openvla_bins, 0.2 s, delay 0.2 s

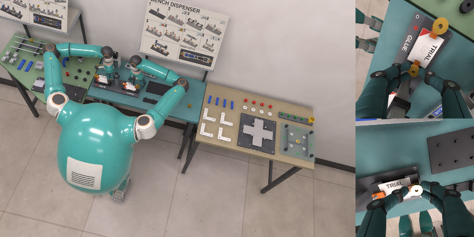R -260 -213 1916, -8 49 87, 93 36 -12, 24, tips 0 -21 145, 12 20 147, -12 20 146. L -435 -260 1912, -12 52 85, -23 -85 48, 15, tips 0 16 144, 12 -16 146, -12 -16 146. Base. Camera 2462, 13 -47 -87

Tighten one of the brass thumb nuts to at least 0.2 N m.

128 129 127 139 88 54 47 128 128 128 128 128 128 128 128 128 129 128 128 117 167 200 0 128 129 129 128 127 128 128 128 128 128 128 128
